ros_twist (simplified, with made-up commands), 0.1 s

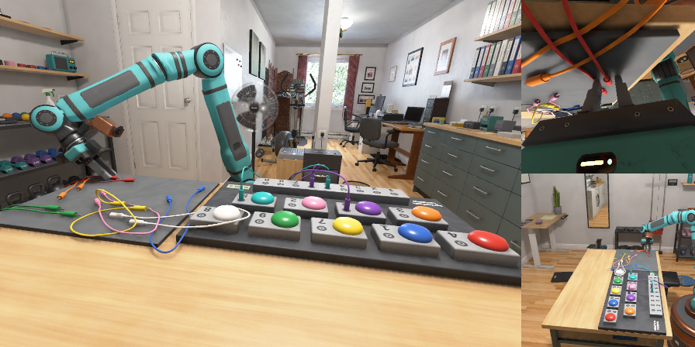R 570 -242 28, -30 57 -77, -88 -48 0, 25. Base. Camera 1115 511 289, -89 -35 -29, -38 92 3

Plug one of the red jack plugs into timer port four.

twist: {linear: {x: 0.004, y: 0.002, z: 0.001}, angular: {x: 0.01, y: 0.00, z: 0.04}}
gripper: {position: 0.000}
cmd_vel: {linear: {x: 0.000, y: 0.000}, angular: {z: 0.00}}
